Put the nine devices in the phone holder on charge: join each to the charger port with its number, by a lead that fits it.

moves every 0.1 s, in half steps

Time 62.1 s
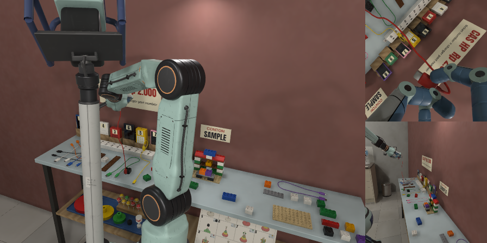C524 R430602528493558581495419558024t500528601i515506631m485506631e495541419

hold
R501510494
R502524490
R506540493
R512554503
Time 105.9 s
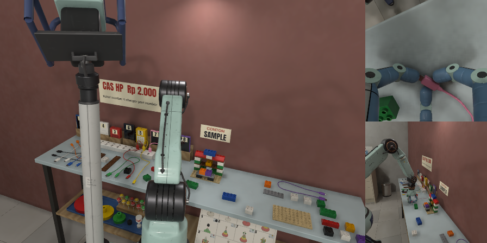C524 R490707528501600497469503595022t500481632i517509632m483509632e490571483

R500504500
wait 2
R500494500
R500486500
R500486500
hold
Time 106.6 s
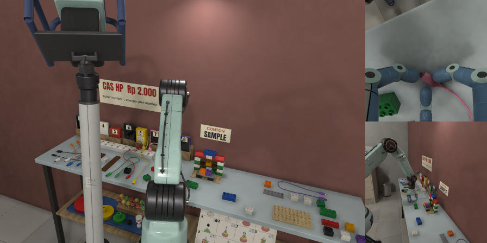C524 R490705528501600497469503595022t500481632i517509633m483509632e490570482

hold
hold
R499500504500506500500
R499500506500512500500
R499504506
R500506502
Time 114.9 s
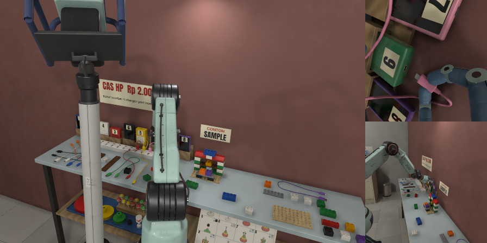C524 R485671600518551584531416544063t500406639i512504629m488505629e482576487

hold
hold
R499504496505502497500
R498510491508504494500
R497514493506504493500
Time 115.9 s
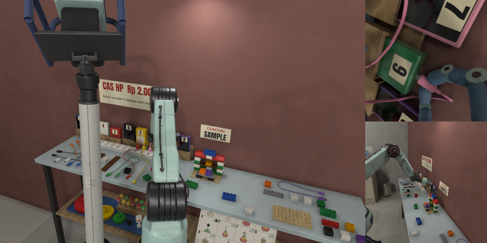C524 R485675599522546586529413540063t500406639i512504629m488505629e481580489

R500504500494500488500
R496506501490500481500
R496506501493500486500
hold
hold
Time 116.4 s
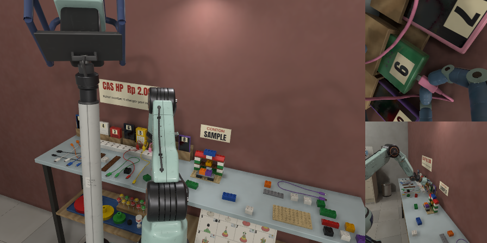C524 R485675599526548584520412544064t500406639i512505630m489506629e479580490

R502504499491502502500t500495499
R502504499485502505500
R500504498482500506500
R500504498482500508500t500499499
hold
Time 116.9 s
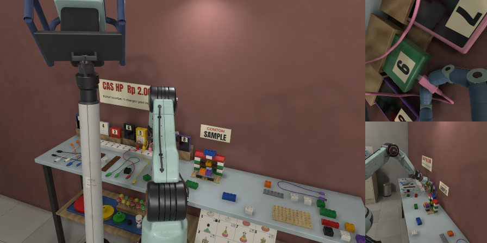C524 R485676598524558578524419553067t500401638i512506630m489506629e480578488

hold
hold
Ri492497501m507496501
hold
hold
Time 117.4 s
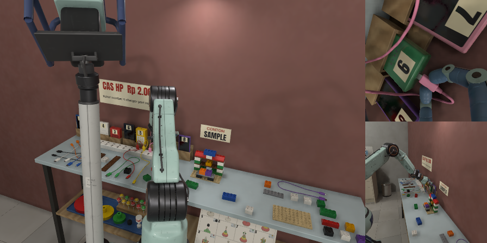C524 R485676598524559577525420554067t500401637i513506634m489505632e480578488

hold
Ri491497497m507497498
hold
Ri491496497m507497499
hold
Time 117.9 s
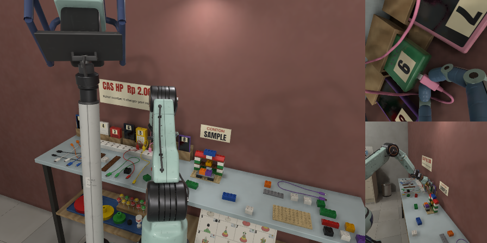C524 R485676598524559577525420554067t500401637i513505636m489504634e480578488

hold
hold
hold
R499504496
R498504491
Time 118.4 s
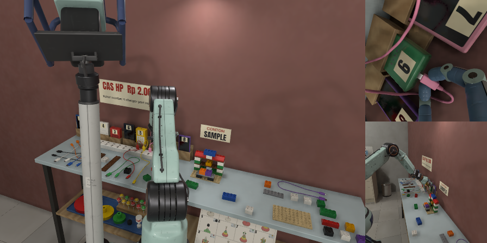C524 R485676598524559577524420554067t500401637i513505637m489504636e480578488

hold
hold
hold
R502506499
R503508497
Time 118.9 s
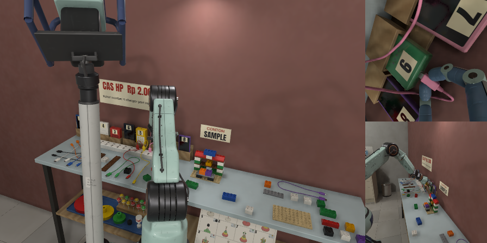C524 R485676597524559577524420554067t500401637i513505637m489505636e480577488

R501510496
R498506500
R500504500
R504506501
R502506500
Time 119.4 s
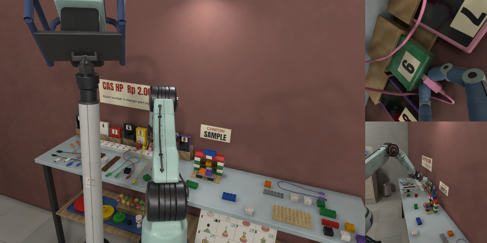C524 R485677597524559577524420554067t500401637i513504637m489504636e480578488

hold
R498504500
hold
hold
R497496487
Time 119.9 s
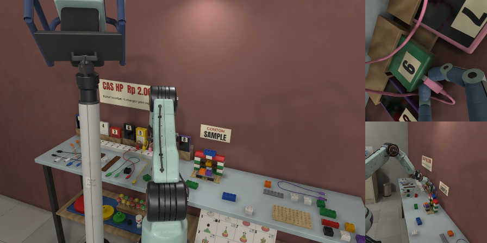C524 R485677597524559577525420554067t500401637i513504637m489504636e480578488

R493490470
R493490451
R496496437496498501500
R501504424481496502500
R507512419466492504500
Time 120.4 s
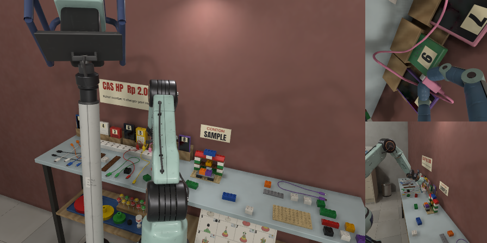C524 R484676583522564574524423559066t500401637i513503637m488502636e481569481

R508514432464492506500
R505514452468494505500
R502512466474494504500
R502510472477494503500
R504510474479496503500
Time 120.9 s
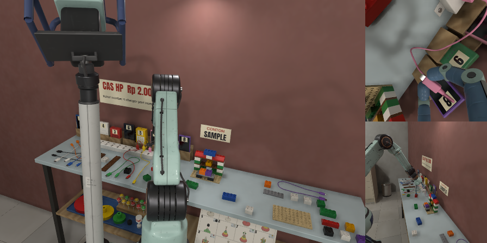C524 R485679569516582555522443579066t500401637i513503637m488502636e484564476

R504510474479496503500
R502512472474494504500
R504514466470492505500
R506520458462490505500
R506524450453490507500
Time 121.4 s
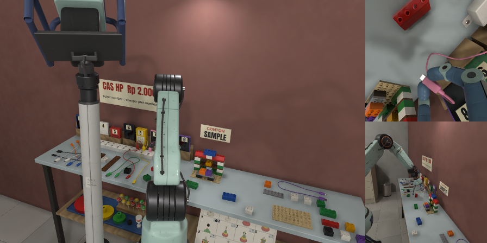C524 R487683560510594533519465592066t500401637i513503637m488502636e486564476

R504526448451488509500
R506528448449488509500
R508532447447488508500
R509536443447488508500
R510544441449488507500
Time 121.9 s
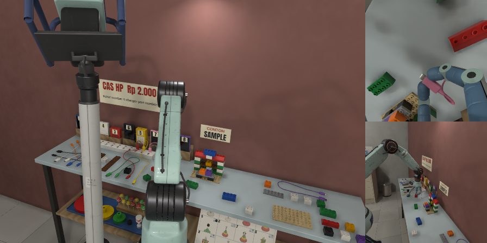C524 R488691544501599488509512599066t500401637i513503637m488502636e489573484

R510552441454488506500
R506552446466492504500
R504548456481496502500
R501540469
R500532482
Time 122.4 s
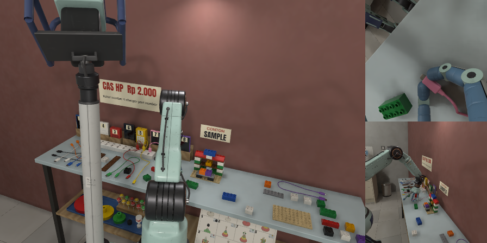C524 R489704530500593463502537593066t500401637i513503637m488502636e490583492

R500518492
hold
hold
R500500500
hold
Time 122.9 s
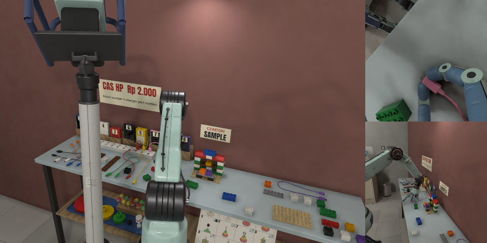C524 R489706529500593463502537593066t500401637i513502636m488502636e490584493

hold
hold
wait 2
Rt500505504i496500499m503500500
Rt500511507i506504498m494504498
Ri507507501m492508502
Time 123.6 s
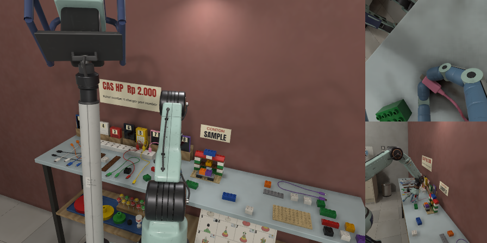C524 R489706529500593463502537593065t500406640i513503636m487503636e490584492

Ri506509501m492509503
Ri511510505m488510506
Ri512511506m488510506
Ri513510505m487510505
Rt500499500i513509505m487510505
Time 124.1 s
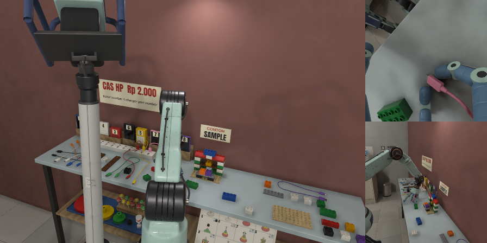C524 R489705529500593463502537593074t500412644i521511637m479510638e490583492

Rt500498500i514509505m487510505
Rt500497499i514508504m487509504
Rt500497499i514507504m486509504
hold
hold
